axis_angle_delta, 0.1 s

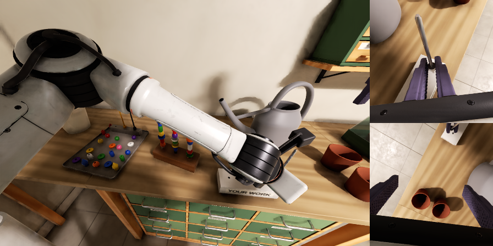R 392 -387 327, 0 0 -100, 94 34 0, 128. L 394 -239 100, 37 -60 -71, -85 -52 0, 14. Base. Head 6 35. Camera 158 9 442, 81 9 -57, 10 -99 0

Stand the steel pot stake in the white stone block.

right position: 0.0 0.0 0.0
left position: 1.8 -0.1 -0.1; rotation: -0.51 -0.83 0.20 0.2; gripper: 0.0
base: 0.0 0.0 0.0
